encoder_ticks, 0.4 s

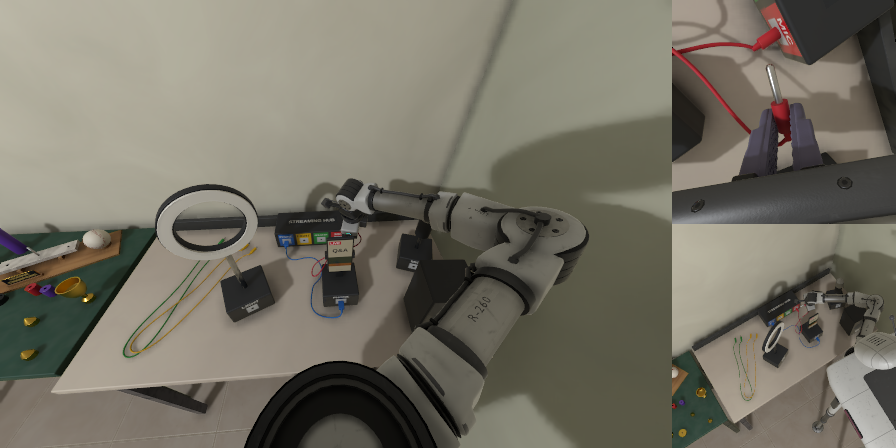R joints 55 103 -103 110 78 -65 -20, 786 -32 131, 33 -6 -94, 92 -17 34, 13. Torso joints 668. Base. Camera 252 3 684, 72 3 -70, 4 -100 0
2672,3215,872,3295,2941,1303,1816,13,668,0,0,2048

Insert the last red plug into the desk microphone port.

2730,3230,849,3333,2878,1222,2162,0,668,0,0,2048
